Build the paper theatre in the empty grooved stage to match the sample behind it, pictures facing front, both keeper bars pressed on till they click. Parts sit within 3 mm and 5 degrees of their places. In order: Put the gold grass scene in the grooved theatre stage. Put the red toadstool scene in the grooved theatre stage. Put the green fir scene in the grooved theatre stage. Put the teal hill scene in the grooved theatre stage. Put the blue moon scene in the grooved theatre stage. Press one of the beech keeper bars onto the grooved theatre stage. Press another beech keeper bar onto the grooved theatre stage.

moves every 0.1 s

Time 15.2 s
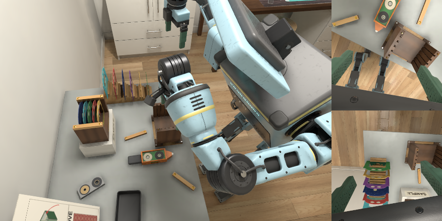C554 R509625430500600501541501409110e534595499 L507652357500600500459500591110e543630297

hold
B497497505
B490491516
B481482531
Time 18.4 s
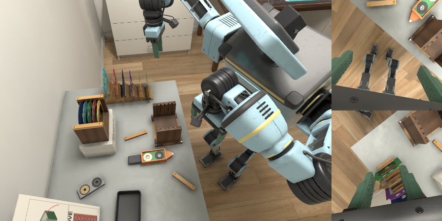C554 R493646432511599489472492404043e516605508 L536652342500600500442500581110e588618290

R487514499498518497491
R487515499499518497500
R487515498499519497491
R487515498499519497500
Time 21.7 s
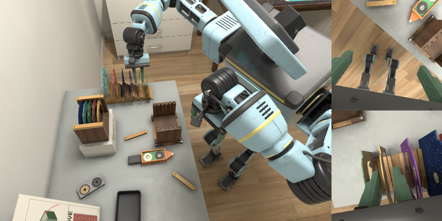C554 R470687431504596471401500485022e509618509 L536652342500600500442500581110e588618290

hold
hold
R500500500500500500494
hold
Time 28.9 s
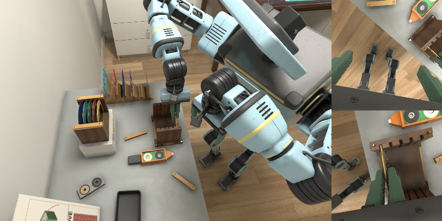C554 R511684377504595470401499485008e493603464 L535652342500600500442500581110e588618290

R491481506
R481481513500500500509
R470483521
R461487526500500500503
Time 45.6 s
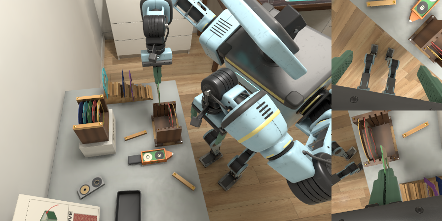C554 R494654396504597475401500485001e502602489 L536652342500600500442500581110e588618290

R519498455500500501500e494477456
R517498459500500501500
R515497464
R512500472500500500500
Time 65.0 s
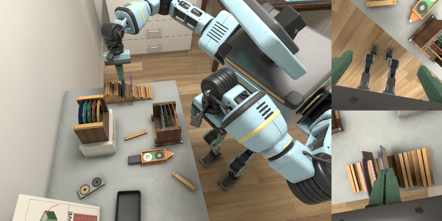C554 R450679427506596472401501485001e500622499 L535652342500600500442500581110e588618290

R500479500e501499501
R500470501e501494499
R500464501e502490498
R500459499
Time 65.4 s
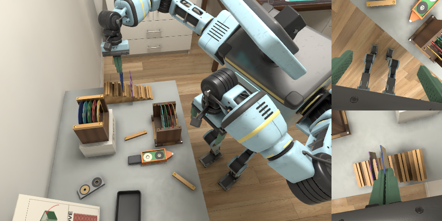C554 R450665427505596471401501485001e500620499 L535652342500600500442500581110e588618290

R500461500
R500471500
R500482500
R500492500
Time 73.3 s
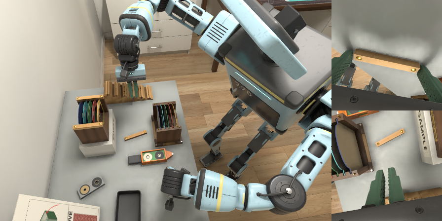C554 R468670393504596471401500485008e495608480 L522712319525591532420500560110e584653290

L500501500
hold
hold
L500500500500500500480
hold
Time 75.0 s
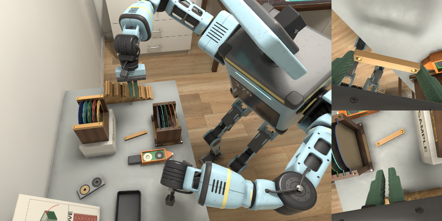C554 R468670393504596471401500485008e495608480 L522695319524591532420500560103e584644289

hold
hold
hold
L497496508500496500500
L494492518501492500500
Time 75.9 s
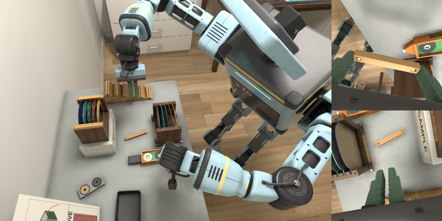C554 R468670393504596471401500485008e495608480 L516687335516591538407500538103e581641292

L485475538501480500500e492486509
L485476538501481500500e491485511
L485478537501481501500e491487511
L486484536501482501500e490489512
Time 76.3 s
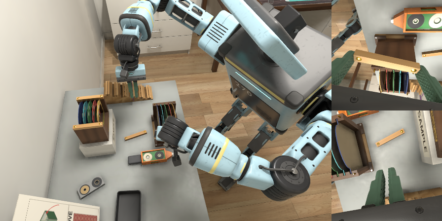C554 R468670393504596471401500485008e495608480 L510677351504591542400500510103e577635296

L487492533501483500500
L489499529501485500500
L492502521500489500500
L494502513500493500500
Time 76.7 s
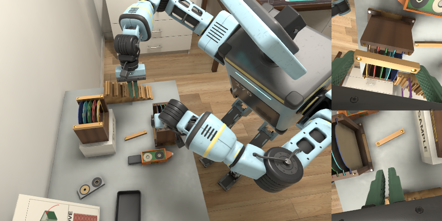C554 R468670393504596471401500485008e495608480 L505675363495591542401500488103e574633301

L497501507
hold
hold
hold
hold
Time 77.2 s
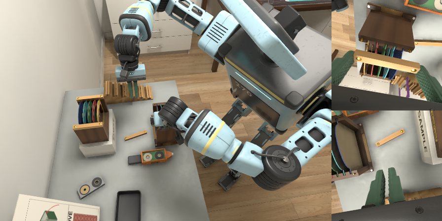C554 R468670393504596471401500485008e495608480 L504675365494590542401500485103e573633302

L502503499
L503506498
L504508498499500500500
L503507498
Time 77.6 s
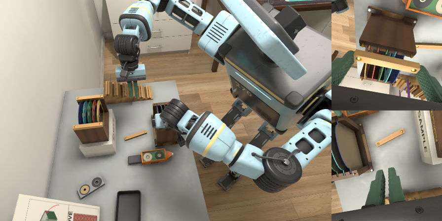C554 R468670393504596471401500485008e495608480 L505678364494591541401500485103e574634301

L502504499
hold
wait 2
L500501500
L500503501
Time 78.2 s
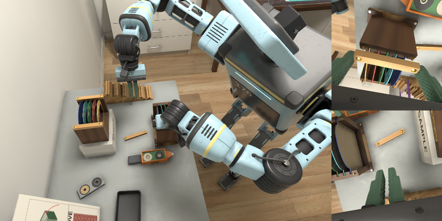C554 R468670393504596471401500485008e495608480 L506679364494591541401500485103e574635300

L500505501499500500500
L500506501
L500506500
L500506500
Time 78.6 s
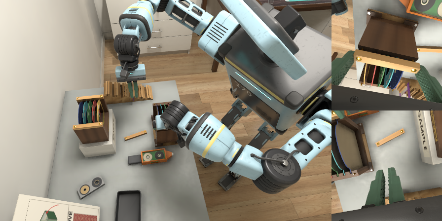C554 R468670393504596471401500485008e495608480 L506681365494591541401500485103e574636300

L500505500
L500504500
hold
L500501500
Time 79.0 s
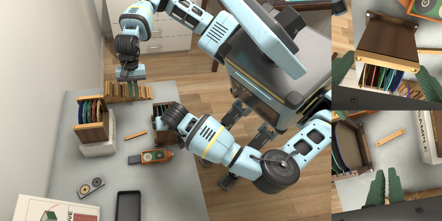C554 R468670393504596471401500485008e495608480 L506683364494591541401500485103e574636300

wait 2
L500502500
L500504500
L500507500
L500511500
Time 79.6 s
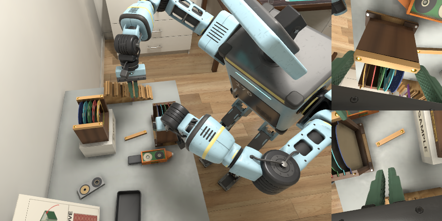C554 R469670393504596471401500485008e495608480 L506683364493591541401499485103e574637300

L500513500
L500513500
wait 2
L500511500
L500509500
L500505500
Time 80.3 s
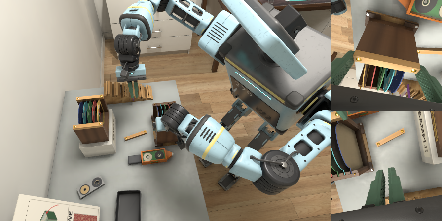C554 R469670393504596471401500485008e495608480 L506683365493591541401500485103e574637300

L500501500
L500499500
L500497500
hold
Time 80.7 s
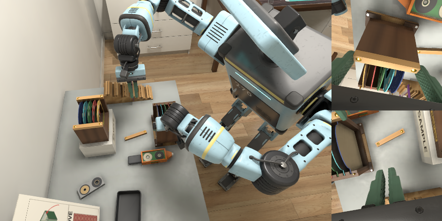C554 R468670393504596471401500485008e495608480 L506683365494591541401500485103e574637300

L500497499499500500500
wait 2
L500499499
L500500499
L500501499
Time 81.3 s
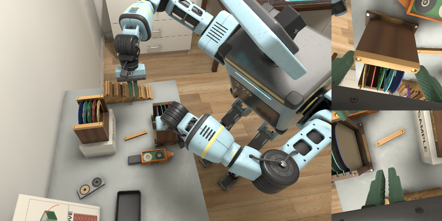C554 R468670393504596471401500485008e495608480 L506683365494591540401500485103e573637301

L500501499501500500510
L500501499
hold
hold
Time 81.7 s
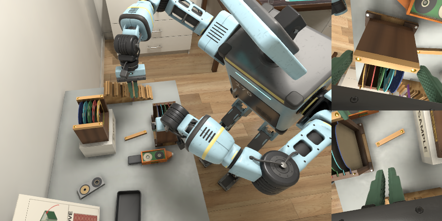C554 R468670393504596471401500485008e495608480 L506683364494591541401500485110e574637300

L500500500e499496501
L500495500
L500489500
L500482500
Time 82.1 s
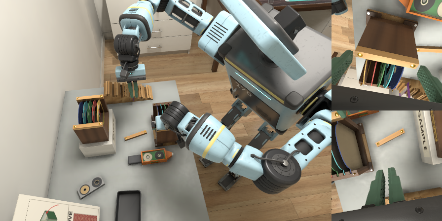C554 R468670393504596471401500485008e495608480 L506681364494591541401500485110e574635300

L500479500
L500482501
L501488501
hold
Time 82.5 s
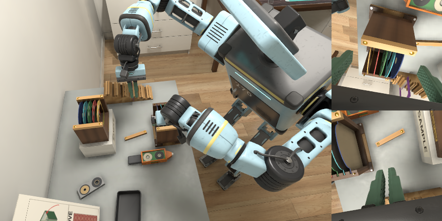C554 R468670393504596471401500485008e495608480 L506673365494591541401500485110e574632301

hold
hold
B503499495
B511497481
B521493463
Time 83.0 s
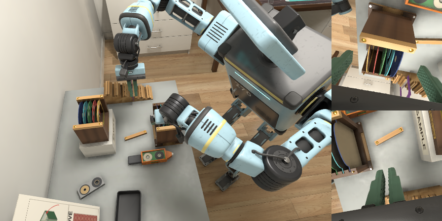C554 R467670396503596471401500488008e495608482 L504673366494591541401499487110e570632301

B528490450
B530488447
B526490454
B517494469
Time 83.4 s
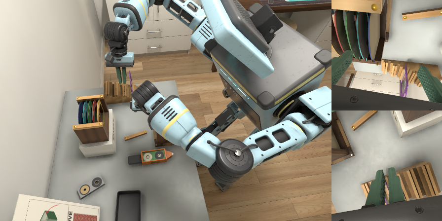C554 R454670413500596470400500501008e494608496 L487674379500591541400500501110e542632306

hold
hold
L502498499
hold
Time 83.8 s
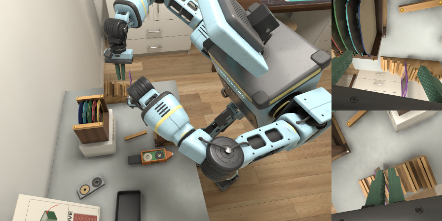C554 R452670418499596470400500504008e495608498 L484673383502591541400500504110e538632307

hold
hold
hold
L497499497499497500500
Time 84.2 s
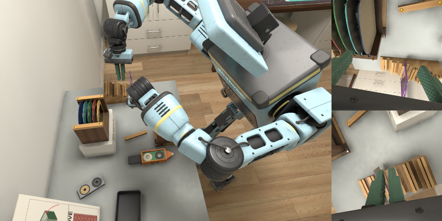C554 R452670418499596471400500504008e495608498 L483673383502591541400500504110e538632307

L491499494497494499500
L485499491495490499500
L482501489493487499500
L480505486492485499500
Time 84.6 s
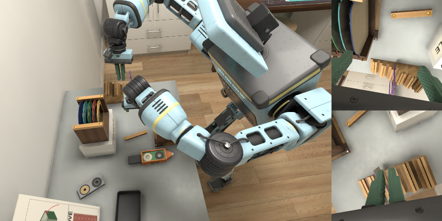C554 R452670418499596471400500504008e495608498 L479673380498593537400501493110e537629310

L480509486492484499500
L481515487493485499500
L482522488493487499500
L487531491495490499500e495509509
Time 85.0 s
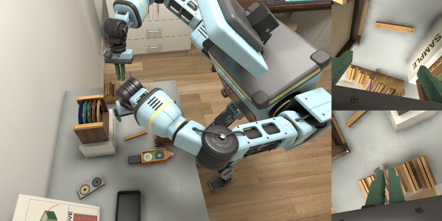C554 R452670418499596471400500504008e495608498 L469679373493597524405501469110e535629315

L491538494497494500500e496514505
L495541496498496500500e498517502
L498540498
L499530499499499500500
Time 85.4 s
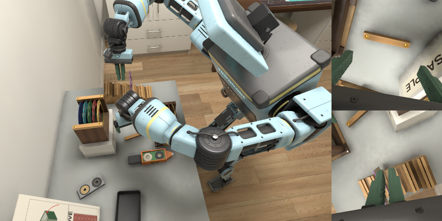C554 R452670418499596471400500504008e495608498 L467696372492598520407501462110e534636317

L499519500
L499508500
hold
hold
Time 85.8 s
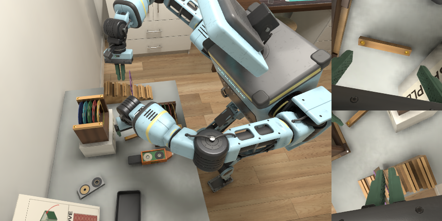C554 R452670418499596471400500504008e495608498 L466701371492598519408500462110e533639317

L502504500
L503509500
L504514499
L504517499
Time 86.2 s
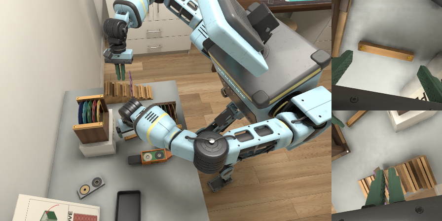C554 R452670418499596471400500504008e495608498 L468706371492598519408500462110e534641316

L503518499
L502517500
L500513500
L500508500
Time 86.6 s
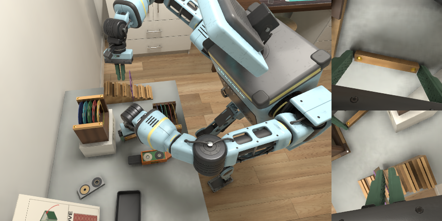C554 R452670418499596471400500504008e495608498 L468712371492598519408500462110e534645316

L500504500
hold
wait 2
L500500500500500500480
hold
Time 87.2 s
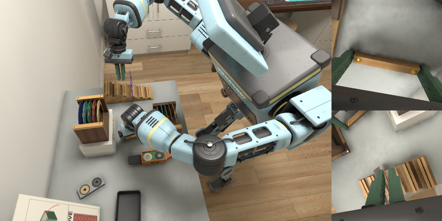C554 R452670418499596471400500504008e495608498 L468713371492598519408500462106e534646316

hold
hold
L500498500
L500495500
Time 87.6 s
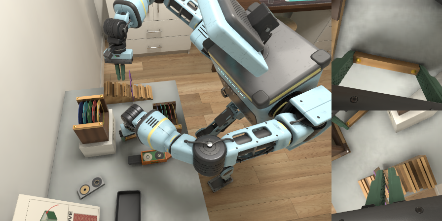C554 R452670418499596471400500504008e495608498 L468713371492598519408500462103e534646316

L500490500
L500483500e501486498
L500475500
L500468500
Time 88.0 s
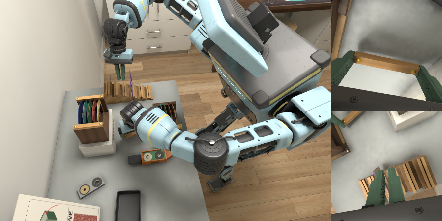C554 R452670418499596471400500504008e494608498 L468705371492598519408500462103e534641316

L500469500
L500477500
L500487500
hold
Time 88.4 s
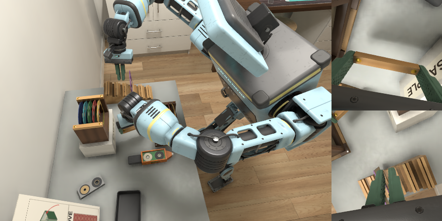C554 R452670418499596471400500504008e495608498 L468695371492598519408500462103e534636315

hold
hold
L501490501
L503479502500501500500
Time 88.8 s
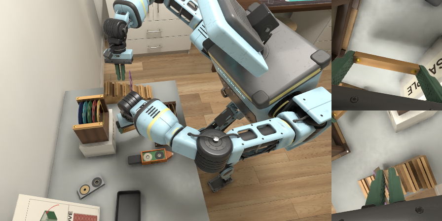C554 R452670418499596471400500504008e495608498 L468694371492598519408500462103e534635315

L506466504
L509459508500502500500e504475499
L516458513500504500500
L523464518500505500500
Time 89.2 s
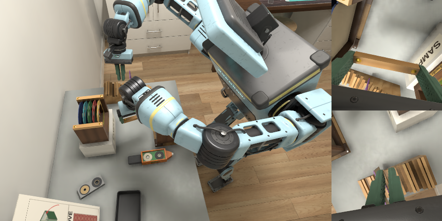C554 R452670418499596471400500504008e494609498 L471680374492598519407500464103e536626315

L529470523500506500500
L533477526500507500500
L535488528500508500500e504487500
L535500528501508500500
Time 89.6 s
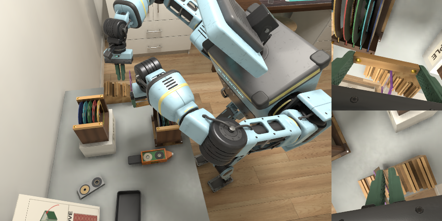C554 R452670418499596471400500504008e495608498 L487668385494598520403499475103e538619314

L533511526501507499500
L530517523501507499500
L523515517500505500500
L514510511500503500500
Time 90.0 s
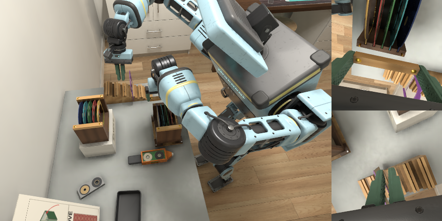C554 R452670418499596471400500504008e494608498 L499674395496598521401499484103e537620315

L506505506
L502502502
hold
hold
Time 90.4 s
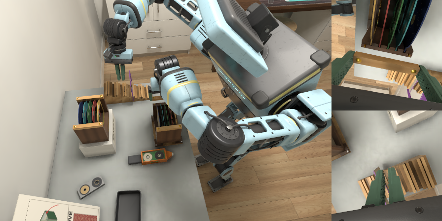C554 R452670418499596471400500504008e495608498 L501675396496598521401499485103e537621316

L500502500
L500505500
L500510500499500500500
L500513500
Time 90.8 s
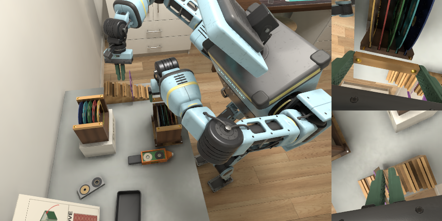C554 R452670418499596471400500504008e495608498 L501678396496598520401499485103e536622316

L500513500e499502501
L500511500
L501508500
L501507500
